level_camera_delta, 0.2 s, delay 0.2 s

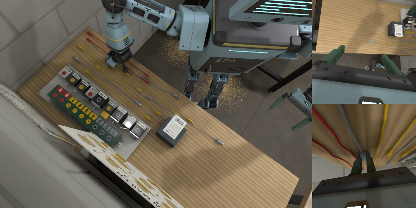R -207 1124 668, -51 79 34, -55 0 -83, 14. L 595 809 233, -43 81 -41, -68 1 73, 110. Base. Camera 1140, 7 94 33, 100 -7 0

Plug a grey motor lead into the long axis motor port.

R500491499500500498486 L499500500 B500500500
